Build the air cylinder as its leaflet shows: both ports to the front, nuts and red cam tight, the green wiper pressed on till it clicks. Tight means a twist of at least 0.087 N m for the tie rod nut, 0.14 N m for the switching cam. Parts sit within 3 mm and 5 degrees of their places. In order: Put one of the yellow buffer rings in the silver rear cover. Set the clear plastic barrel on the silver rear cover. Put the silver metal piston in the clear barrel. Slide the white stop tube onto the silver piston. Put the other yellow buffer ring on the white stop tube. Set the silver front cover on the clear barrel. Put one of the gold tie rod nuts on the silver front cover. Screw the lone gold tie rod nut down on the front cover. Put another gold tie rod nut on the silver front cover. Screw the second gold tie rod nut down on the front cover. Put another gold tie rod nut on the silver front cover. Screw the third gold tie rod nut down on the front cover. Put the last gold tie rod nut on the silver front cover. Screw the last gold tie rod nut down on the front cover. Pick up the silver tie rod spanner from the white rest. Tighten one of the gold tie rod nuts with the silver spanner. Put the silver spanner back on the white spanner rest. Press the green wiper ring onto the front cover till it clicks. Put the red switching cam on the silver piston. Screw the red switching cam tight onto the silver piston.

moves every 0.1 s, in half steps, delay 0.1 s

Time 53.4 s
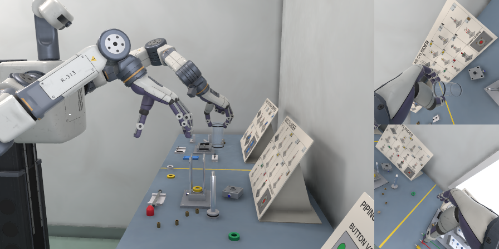C512 R484540445500600500600500508096t515488623i521606624m504606625r487607622l472604602e397534409 L524557556503594533400500510040t515482624i524427625m506427625r490457556l478459551e468491619

L424470407498500501500e497470435
L428474413e497478437
L442486431e498488446
L459500448498502501500e498494458
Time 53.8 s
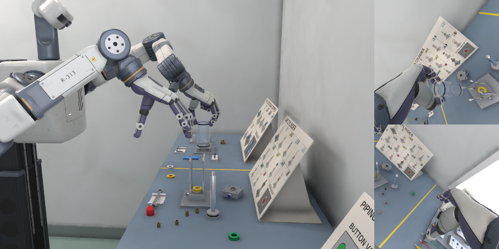C512 R484540445500600500600500508096t515488623i521606624m504606625r487607622l472604602e397534409 L511552541503595532400500510040t515482624i524427625m506427625r490457556l478459551e468487609

L478510471
L489512488
hold
L500504500
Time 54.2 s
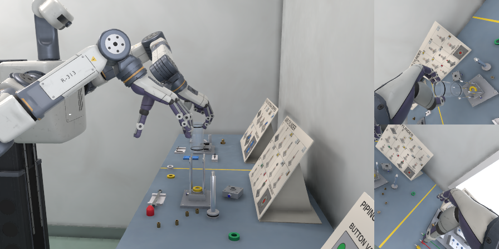C512 R484540445500600500600500508096t515488623i521606624m504606625r487607622l472604602e397534409 L507554535503595531401500510040t515482624i524427625m506427625r490457556l478459551e468486603

hold
hold
R500500500
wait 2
L500504500
L501512502
L501532502498500501500
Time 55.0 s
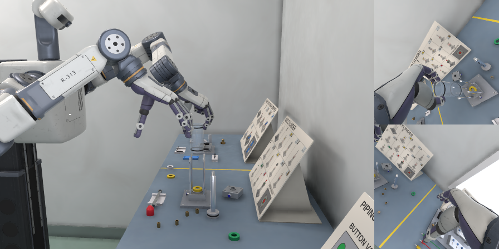C512 R484540445500600500600500508096t515488623i521606624m504606625r487607622l472604602e397534409 L507555535503595531401500511040t515482624i524427625m506427625r490457556l478459551e468487603

L501548502
L501566502
L500576500
L497582499e514542486
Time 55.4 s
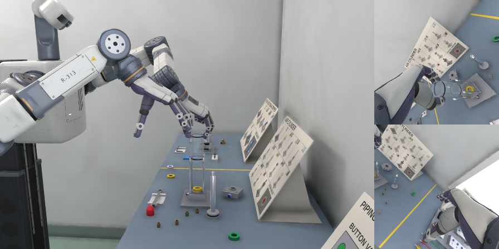C512 R484540445500600500600500508096t515488623i521606624m504606625r487607622l472604602e397534409 L507566536502595531401499510040t515482624i524427625m506427625r490457556l478459551e470493603

L497582499e512538485
L500580500e511538483
L500578500
L500564500
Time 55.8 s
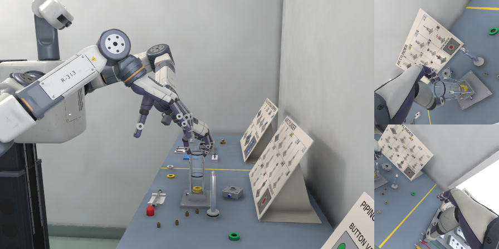C512 R484540445500600500600500508096t515488623i521606624m504606625r487607622l472604602e397534409 L507580536502595531401499511040t515482624i524427625m506427625r490457556l478459551e472499600

L500550500
L500534500
L500526500e504524499
L500518500e505528504
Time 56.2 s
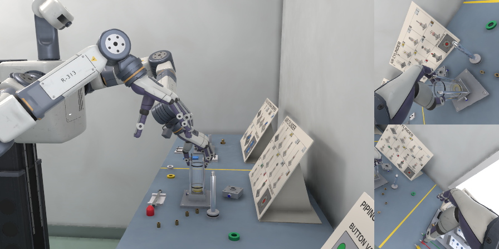C512 R484540445500600500600500508096t515488623i521606624m504606625r487607622l472604602e397534409 L507590535502595531401499511040t515482624i524427625m506427625r490457556l478459551e474506599

L501512502e505528511
hold
hold
hold
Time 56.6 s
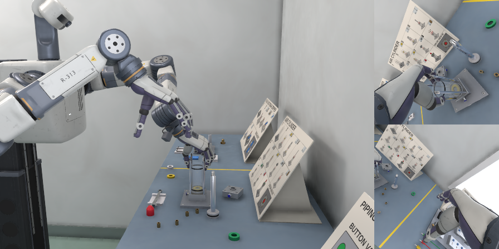C512 R484540445500600500600500508096t515488623i521606624m504606625r487607622l472604602e397534409 L507591536503595531401499511040t515482624i524427625m506427625r490457556l478459551e474510600

Lt501494499i500503499m500503499
Lt499500500i500501500m500501500
Lt500502500i500498500m500498500
Lt500504500i500495500m500495500
Lt500506500i500491500m500492500r500501502l500501502
